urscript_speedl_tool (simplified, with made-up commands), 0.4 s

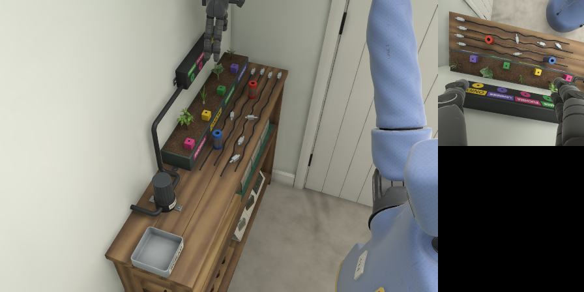R -9 765 1201, 0 100 0, -22 0 -97, 152, tips 0 -92 177, 15 90 178, -15 90 178. Base. Camera 1081, -1 73 68, 100 1 0

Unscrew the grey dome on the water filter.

speedl(in_tool([0.000, 0.000, 0.000, 0.00, 0.00, 0.00]), a=5)
rq_move(0)
set_thumb([0.000, 0.000, 0.000])
set_index([0.000, 0.000, 0.000])
set_middle([0.000, 0.000, 0.000])
set_base([0.022, 0.259, -0.001])
